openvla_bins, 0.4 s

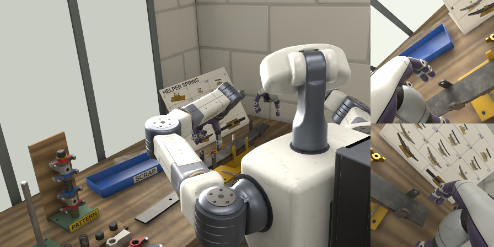R 340 -51 1707, 13 89 43, -76 -19 63, 76, tips 15 1 124, 24 92 125, 6 92 125, -10 40 66, -21 39 60. L 83 69 1471, 8 93 37, 74 19 -64, 76, tips 15 -1 125, 24 -92 125, 6 -93 125, -10 -40 66, -21 -39 59. Base. Camera 1598, -9 -92 -38

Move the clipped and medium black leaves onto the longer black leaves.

96 129 127 119 127 135 203 128 128 128 128 128 128 128 128 128 128 128 128 128 128 128 124 125 135 128 127 126 202 128 128 128 128 128 128 128 128 128 128 128 128 128 128 128 128 128 128
